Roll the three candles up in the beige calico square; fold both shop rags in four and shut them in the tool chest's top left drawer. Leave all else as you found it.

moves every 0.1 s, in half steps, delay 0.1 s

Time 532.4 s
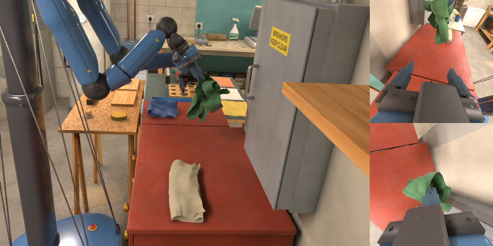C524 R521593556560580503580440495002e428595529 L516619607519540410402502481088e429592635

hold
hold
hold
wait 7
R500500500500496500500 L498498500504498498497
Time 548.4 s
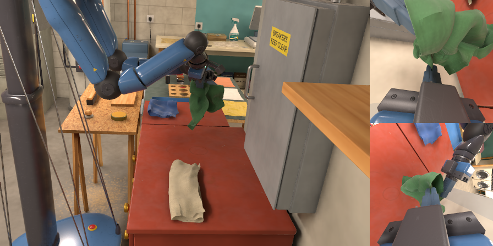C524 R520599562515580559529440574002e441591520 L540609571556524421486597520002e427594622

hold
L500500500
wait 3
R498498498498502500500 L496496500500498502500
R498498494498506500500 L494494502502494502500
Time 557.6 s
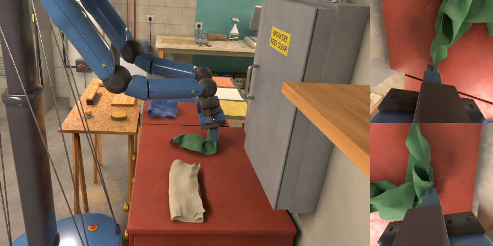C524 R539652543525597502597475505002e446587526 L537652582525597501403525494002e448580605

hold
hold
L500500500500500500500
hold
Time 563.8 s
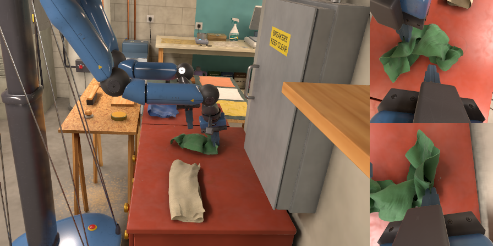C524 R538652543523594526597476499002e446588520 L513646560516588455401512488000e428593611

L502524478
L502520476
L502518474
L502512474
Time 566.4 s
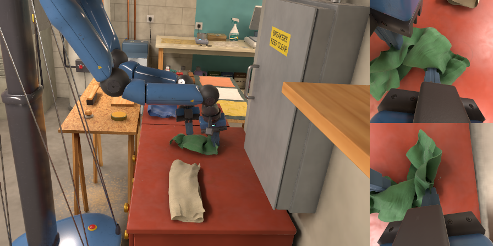C524 R538652543523594527597476499002e446588520 L513655552517587454402513488000e430591608

L487508521
L489508521
L489508521
L489508521
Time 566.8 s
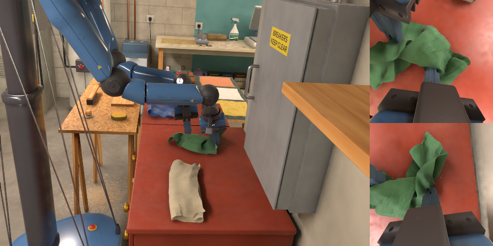C524 R538652543523594527597476499002e446588520 L512655556517587454402513488000e428593610

L489508521
L489508521
L489508521
L489508521
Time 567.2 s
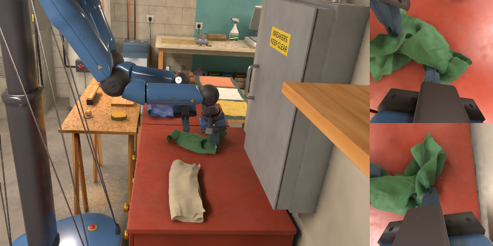C524 R538652543523594527597476499002e446588520 L510655561517587454402513488000e425594612

L489508521
L487508521
L487508521
L489508521
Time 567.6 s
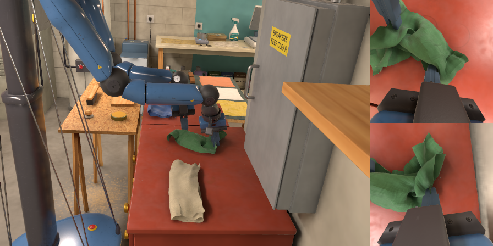C524 R538652543523594527597476499002e446588520 L508655565517587454402513488000e422595614

L489508521
L489508521
L489508517
L493508511
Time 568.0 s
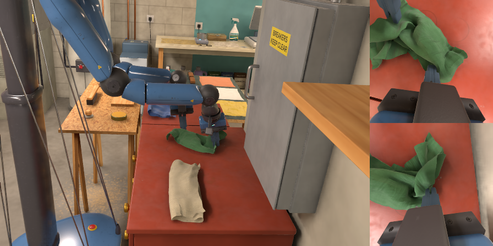C524 R538652543523594527597476499002e446588520 L507655568517587454402513488000e421596615

hold
hold
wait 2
L494508502
L488508499
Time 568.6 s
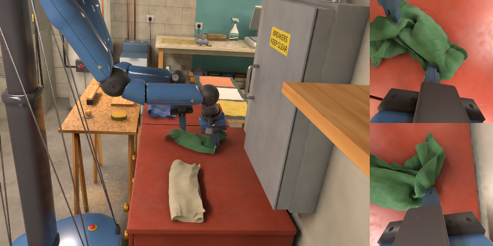C524 R538652543523594527597476499002e446588520 L507655569517587454402513488000e420596616

L482508495
L477508494
L475508492
L473508492
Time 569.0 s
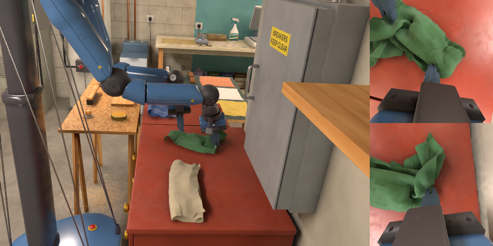C524 R538652543523594527597476499002e446588520 L504655567517587454402513488000e418597616

L473508492
L475508492
L475508492
L475508492
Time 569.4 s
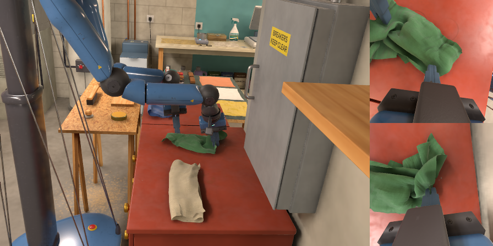C524 R538652543523594527597477499002e446588520 L499655565517587454402513488000e413598616

L473508492
L473508492
L473508494
L475508492
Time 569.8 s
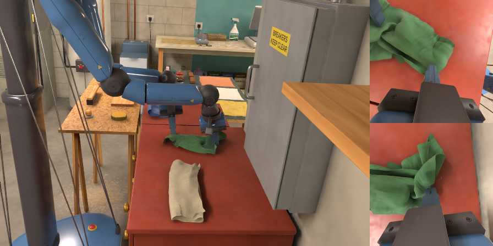C524 R538652543523594527597477499002e446588520 L495655564517587454402513488000e410599617

L475508492
L475506492
L475506490
L475506490
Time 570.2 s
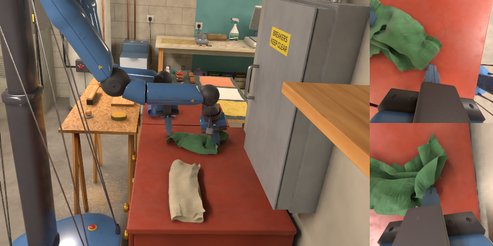C524 R539652543523594526597476499002e446588520 L492655562517587455402513488000e407599617

L473506488
L473506488
L475506488
L475506488
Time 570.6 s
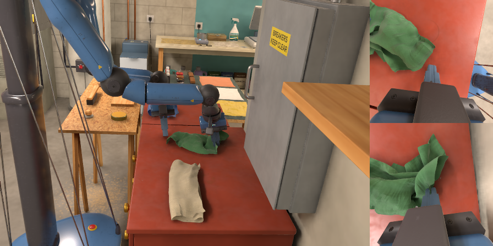C524 R539652543523594526597476499002e446588520 L487655560517587455402513488000e404600618

L475506490
L483506493
L490506495
hold
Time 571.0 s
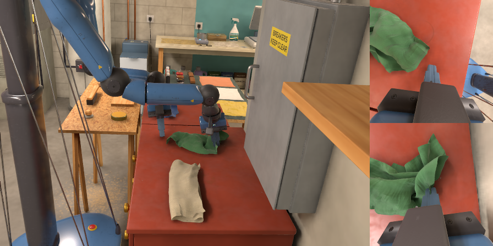C524 R539652543523594526597476499002e446588520 L485655559517587455402513488000e402600619

hold
L498496500502500500510
L500490502502500502516
L506476506506500500500
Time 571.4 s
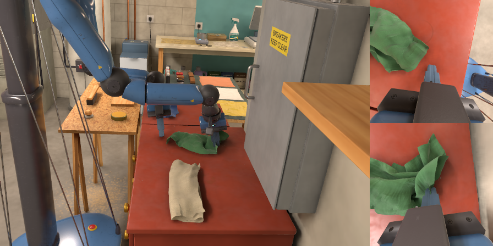C524 R538652543523594526597476499002e446588520 L484654559517588456402513488000e402600619

L511464511510498499531
L519460515512498499500
L529462518514500499533
L539470517518500499500
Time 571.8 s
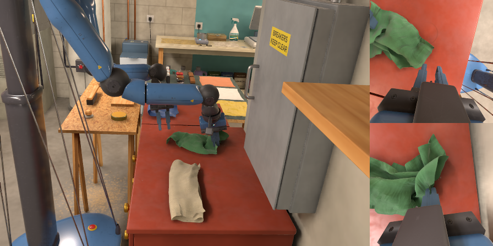C524 R538652543523594526597476499002e446588520 L489646562518591464402515489039e406600617

L549478516518498499516
L555484516518498499500
L557488516520500499512
L557490516520500499500
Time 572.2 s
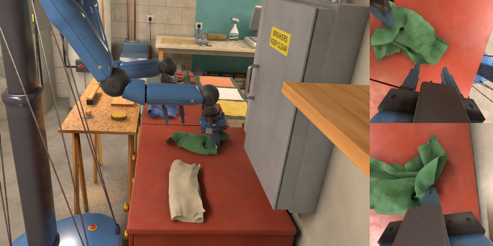C524 R539652543523594526597476499002e446588520 L500642566519596477402517490067e417597612

L557490518520500499511
L557488518520500499500
L557488516520500499509
L551488514518500501500
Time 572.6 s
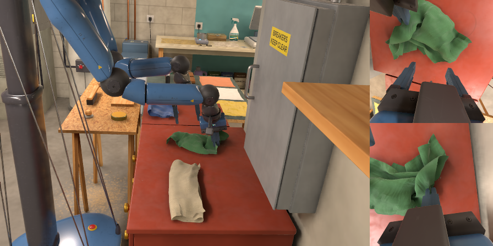C524 R539652543523594526597476499002e446588520 L513640570520598492402519493088e429591607

L543490513514498499500
L531494510510498499500
L519496507506500500500
hold
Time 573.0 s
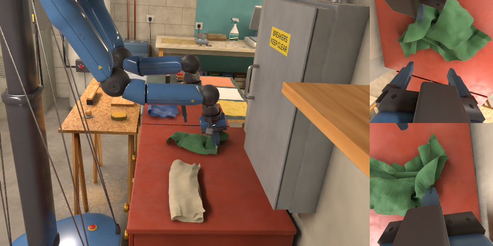C524 R539652543523594526597476499002e446588520 L521639572519598500402519494087e436587604

L500498502502500500503
hold
hold
L500500498
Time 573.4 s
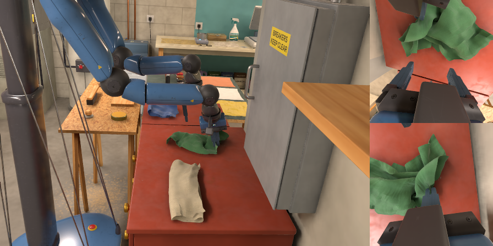C524 R538652543523594526597476499002e446588520 L521638572520598501402520494087e437587604

hold
hold
hold
L500500498498500498496
L500502496496500498486
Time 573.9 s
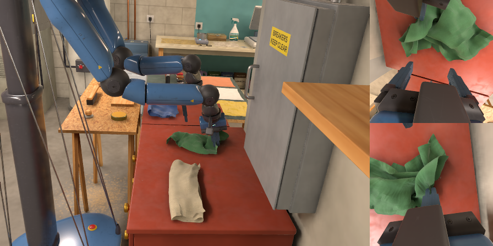C524 R539652543523594526597476499002e446588520 L521639572520598501402520494090e437587603

L500504494492500501500
L501506492490500501472
L501508488488500501500
L499508486486500501469
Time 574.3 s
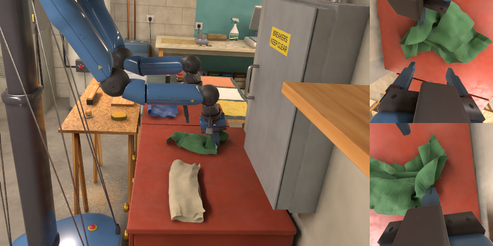C524 R539652543523594526597476499002e446588520 L521640570520598495402519493073e436587604

L499508486484500501500
L501508486484500499484
L501508486484500499500
L499508486484502501486
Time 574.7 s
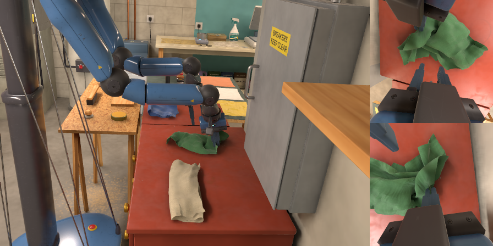C524 R539652543523594526597476499002e446588520 L521642567520597483402518491035e436588606

L501508486484502501500
L501510488484500501487
L501510488486500499500
L501508486486500499492
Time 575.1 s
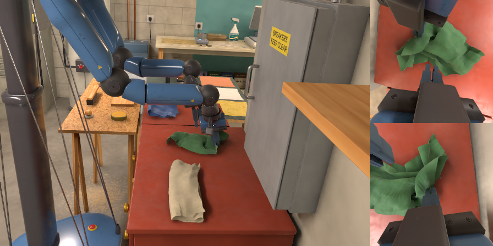C524 R539652543523594526597476499002e446588520 L522644564519594471402516489008e435589608

L501512484488500501500
L501518486492500501500
L503524486494500500500
L503528484
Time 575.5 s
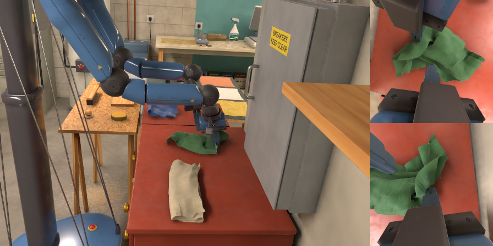C524 R539652543523594526597476499002e446588520 L522647561519592465402515488000e436588608

L503526486
L501522490
L501514492
L502508494
